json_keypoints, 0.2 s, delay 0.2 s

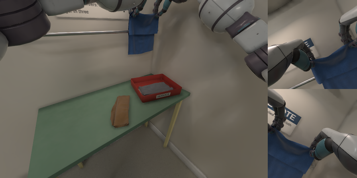R 1014 -412 495, 61 23 -76, 72 23 65, 1, tips 22 49 152, 29 69 154, 6 72 153. L 957 -237 496, 67 7 -74, -71 -22 -66, 1, tips 22 -49 152, 29 -69 153, 6 -73 153. Base. Head -17 33. Camera 267 -26 437, 80 -25 -54, -29 -96 0
{"right": {"points": [940.7, -439.6, 585.5, 1006.7, -414.6, 487.8, 1021.8, -409.7, 501.6], "thumb": [22.0, 49.1, 151.7], "index": [29.3, 69.2, 153.6], "middle": [5.5, 71.9, 153.4]}, "left": {"points": [877.0, -245.7, 585.2, 949.4, -239.5, 489.1, 964.6, -234.7, 503.2], "thumb": [21.9, -49.1, 151.7], "index": [29.3, -69.3, 153.3], "middle": [6.0, -72.5, 153.4]}, "base": [0.0, 0.0, 0.000], "head": [-0.297, 0.576]}

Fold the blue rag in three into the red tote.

{"right": {"points": [922.4, -444.9, 619.5, 989.5, -419.4, 522.8, 1003.8, -414.8, 536.0], "thumb": [22.1, 50.7, 150.6], "index": [29.3, 66.7, 152.7], "middle": [5.5, 71.3, 153.1]}, "left": {"points": [859.5, -251.1, 619.8, 932.4, -244.5, 524.2, 946.7, -240.0, 537.5], "thumb": [22.0, -50.0, 150.8], "index": [29.2, -67.8, 152.8], "middle": [6.0, -72.3, 153.3]}, "base": [-0.1, 0.0, 0.000]}
